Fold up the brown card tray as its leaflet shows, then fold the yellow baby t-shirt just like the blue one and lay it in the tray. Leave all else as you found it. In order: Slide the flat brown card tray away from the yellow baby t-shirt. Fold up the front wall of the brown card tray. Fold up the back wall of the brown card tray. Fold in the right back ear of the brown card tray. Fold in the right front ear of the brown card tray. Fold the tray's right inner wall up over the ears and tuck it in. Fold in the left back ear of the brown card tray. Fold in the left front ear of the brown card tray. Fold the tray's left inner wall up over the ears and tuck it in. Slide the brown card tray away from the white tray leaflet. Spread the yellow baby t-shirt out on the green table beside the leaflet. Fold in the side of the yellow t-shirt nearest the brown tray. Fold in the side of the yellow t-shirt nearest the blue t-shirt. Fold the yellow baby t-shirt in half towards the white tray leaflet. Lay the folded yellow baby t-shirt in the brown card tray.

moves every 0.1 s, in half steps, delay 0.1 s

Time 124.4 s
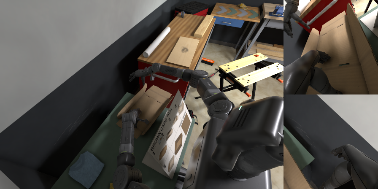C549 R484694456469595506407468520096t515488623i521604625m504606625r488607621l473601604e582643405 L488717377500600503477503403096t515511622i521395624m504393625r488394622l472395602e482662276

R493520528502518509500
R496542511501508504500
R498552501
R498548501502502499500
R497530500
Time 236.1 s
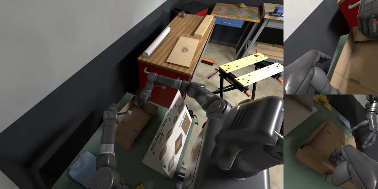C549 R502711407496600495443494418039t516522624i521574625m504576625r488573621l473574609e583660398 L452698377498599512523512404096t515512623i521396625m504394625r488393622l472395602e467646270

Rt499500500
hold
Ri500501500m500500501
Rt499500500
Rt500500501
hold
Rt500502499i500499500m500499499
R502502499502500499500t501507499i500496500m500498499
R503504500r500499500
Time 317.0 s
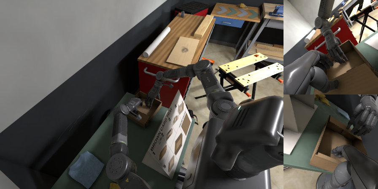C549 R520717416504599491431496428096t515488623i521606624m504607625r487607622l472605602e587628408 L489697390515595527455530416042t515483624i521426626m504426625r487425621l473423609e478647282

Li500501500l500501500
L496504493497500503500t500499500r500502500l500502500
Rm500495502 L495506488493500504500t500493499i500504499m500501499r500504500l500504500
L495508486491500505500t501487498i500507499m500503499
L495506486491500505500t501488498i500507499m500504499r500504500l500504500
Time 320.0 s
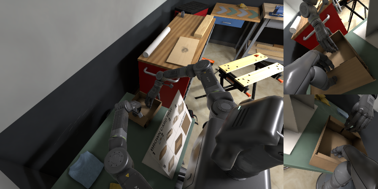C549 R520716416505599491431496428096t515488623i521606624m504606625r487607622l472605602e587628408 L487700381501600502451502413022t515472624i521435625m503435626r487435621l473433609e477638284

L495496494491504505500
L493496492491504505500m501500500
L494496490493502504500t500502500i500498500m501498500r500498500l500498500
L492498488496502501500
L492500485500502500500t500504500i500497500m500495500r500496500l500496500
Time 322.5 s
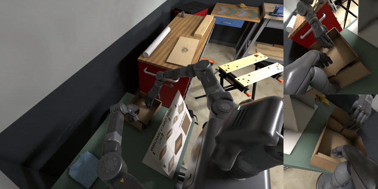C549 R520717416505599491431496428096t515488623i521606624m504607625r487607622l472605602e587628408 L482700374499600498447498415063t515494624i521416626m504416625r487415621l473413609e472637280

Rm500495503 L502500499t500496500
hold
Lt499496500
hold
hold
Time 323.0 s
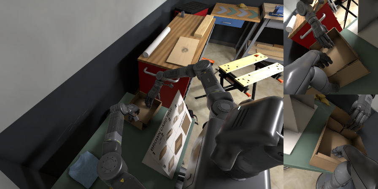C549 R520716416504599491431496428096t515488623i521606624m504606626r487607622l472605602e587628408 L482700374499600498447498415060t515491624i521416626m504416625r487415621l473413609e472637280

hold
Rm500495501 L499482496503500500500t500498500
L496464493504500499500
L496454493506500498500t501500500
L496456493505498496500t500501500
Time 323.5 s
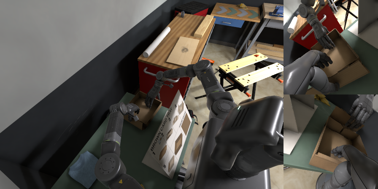C549 R520716416504599491431496428096t515488623i521606624m504606625r487607622l472605602e587628408 L482695373500600500447500415058t515489624i521416626m504416625r487415621l473413609e469635277

L498456491t500502500
L494458487503500497500
L481474469t500501500e475486469
L466492447e466492450
L459500435e464498441
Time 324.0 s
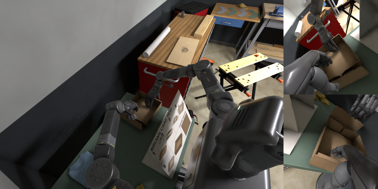C549 R520717416504599491431496428096t515488623i521606624m504607625r487607622l472605602e587628408 L479686368501600503448503415060t515491624i521416626m504416625r487415621l473413609e462631269

L460504437e469502444
L473518454
L483532472
R506514498 L488540481
L490538485
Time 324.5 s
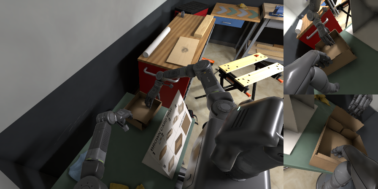C549 R520716416505599491431496428096t515488623i521606624m504606625r487607622l472605602e587628408 L471691356502600503448504415060t515491624i521416626m504416625r487415621l473413609e458634259

L499522498
L510506515
L517494525m500499500
L518494527
L517494525
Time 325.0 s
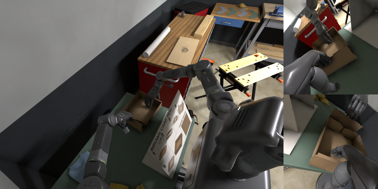C549 R520717416504599491431496428096t515488623i521606624m504606625r487607622l472605602e587628408 L473694359502600503448503415060t515491624i521416626m504416625r487415621l473413609e460636263

L517496525
L515496526e514492528
L517496525e514492528
Rm500496502 L516498524e515496526
L516502524
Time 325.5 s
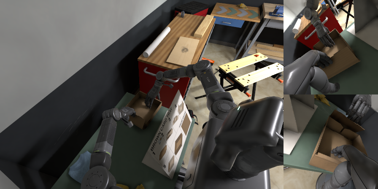C549 R520717416504599490431496428096t515488623i521606624m504606625r487607622l472605602e587628408 L477694366502600503448503415060t515491624i521416626m504416625r487415621l473413609e463635270

L517504525
L516506524i499499500
L513508521i499498500
L512510516
L510512515
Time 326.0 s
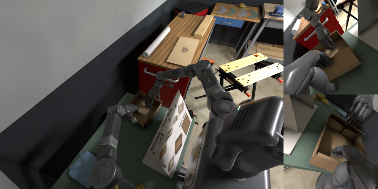C549 R520717416504599491430496428096t515488623i521606624m504607625r487607622l472605602e587628408 L481695372502600503448503415060t515491624i521417625m504415625r487415621l473413609e468637276

L510512515i500498500
L508512512
L505512509i500498500
L502514506
L502512506
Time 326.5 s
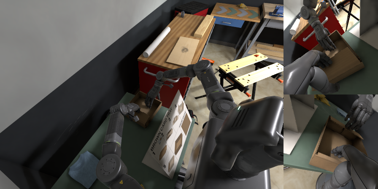C549 R520717416504599491430496428096t515488623i521606624m504607625r487607622l472605602e587628408 L483699376502600503448503415060t515491624i521415625m504415625r487415621l473413609e472639279

Rm499495502 L503508503
hold
Li500501500
hold
hold
Rm500495502
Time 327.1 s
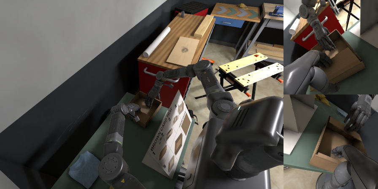C549 R520717416504599491431496428096t515488623i521606624m504607625r487607622l472605602e587628408 L484700376502600503448503415060t515491624i521415625m504416625r487415621l473413609e472640280

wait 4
L499504498t500499500i500502500m500501500r500501500l500501500
L498510501t500495500r500502500l500503500
L500514503502500499500t501486499i500507500m500504500
L500512503t501478497i500511499m500506499r500503500l499503500
L498512501500502500500t502475495i500514498m500508499
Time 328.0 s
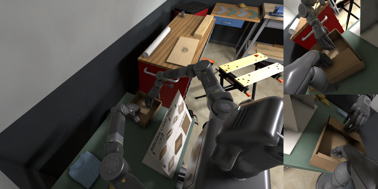C549 R520717416504599491431496428096t515488623i521606624m504607625r487607622l472605602e587628408 L484702377502600504448504415049t515482624i521420625m504418625r487417621l473416609e474641280

L498512501500502500500t500507501i501500500m500502501r500503500l500502500
L500514503t499513501l500501500
L501518504t499515502r500502500l500502500
L500518503500502500500t499506500
L500518500t500499500i499500500m499498501r500502500l500502500
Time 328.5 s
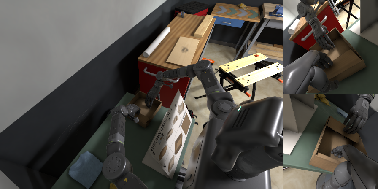C549 R520716416504599491431496428096t515488623i521606624m504606625r487607622l472605602e587628408 L484705378503600504447505415050t515487624i522421625m504423624r487420621l472419609e476643282

L500518500500500500500t500492500i499503500m500501501
L500518500t501490499i499504499m500502500r500506500l500506500
L500516500i500504500r500506500
L500514500t500496499
L500514500
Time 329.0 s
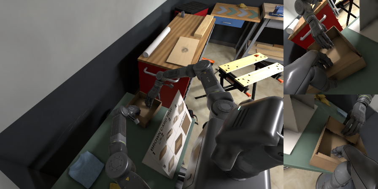C549 R520716416504599491431496428096t515488623i521606624m504606625r487607622l472605602e587628408 L484709379503600505446506416040t516479624i521425625m504423625r487426621l472425609e478646283

L502516499
L500512497
L499508496t501495500i500503500m500503500l500502500
Ll500503500
Rm500495501 L498504494
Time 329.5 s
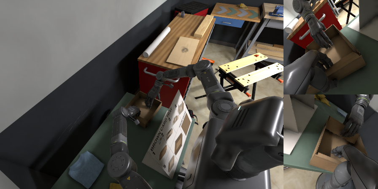C549 R520716416504599491431496428096t515488623i521606624m504606625r487607622l472605602e587628408 L484711378503600505447506416038t515478624i521426625m504425625r487427621l472426609e479647283

L498504494m500503500l500502500
L498504494i500503500
L498504494
L498504494
L498504494i500503499
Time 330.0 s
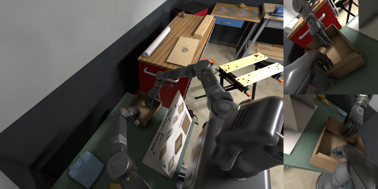C549 R520717416504599491431496428096t515488623i521606624m504607625r487607622l472605602e587628408 L484712378503600505447506416034t516476624i521427626m504426625r487427621l472429609e478647282

L498502494
Rm500494502 L496502493t500499500
L496502493499500501500
Rm500494503 L496500493t500499500i500502500
L496500493
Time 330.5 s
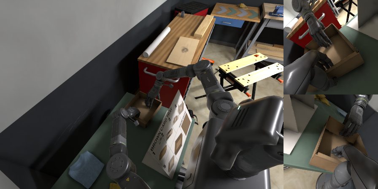C549 R520717416504599491431496428096t515488623i521606624m504607625r487607622l472605602e587628408 L483712377503600505447505416033t516474624i521427625m504426625r487427621l472429609e478647282

L496500493
hold
Lt500497499i500505499m500504499l500503500
hold
L500498497500500500500
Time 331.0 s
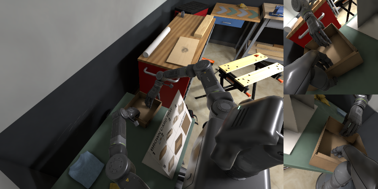C549 R520716416504599490431496428096t515488623i521606624m504606626r487607622l472605602e587628408 L483712377503600504447505416032t516473623i521426625m504426625r487427621l472430609e477647281

Li500505500
hold
hold
R506512498 Lm500503500
Rm499495501
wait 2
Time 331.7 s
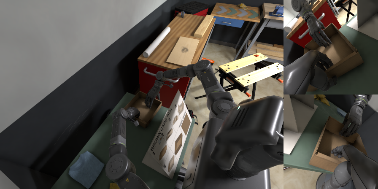C549 R520716416505599490431496428096t515488623i521606624m504607625r487607622l472605602e587628408 L483712377503600505447505416029t516472623i521428626m504427625r487427621l472431609e477647281

hold
R505512496
hold
Rm499494502
hold
L496500495
hold
L498498494m500503499
L496498493
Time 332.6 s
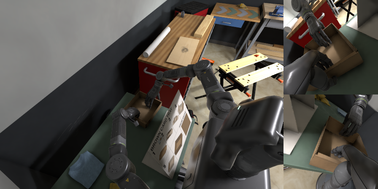C549 R520717416505599491431496428096t515488623i521606624m504606625r487607622l472605602e587628408 L483712377503600505447505416029t516471623i521428626m504427625r487427621l472431609e477647281

hold
hold
R506512498 L495500494
hold
Rm500494503
